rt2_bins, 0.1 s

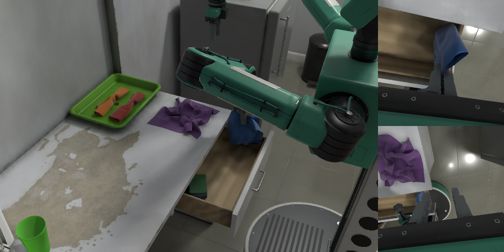R 586 -270 1041, -1 0 -100, -1 -100 0, 40. L 392 -115 782, -12 0 -99, 0 -100 0, 3. Base. Camera 124 1059 1692, 31 -72 -62, -92 -40 1

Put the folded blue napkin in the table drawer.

0 128 128 128 128 128 128 161 128 129 122 128 128 128 246 128 128 128
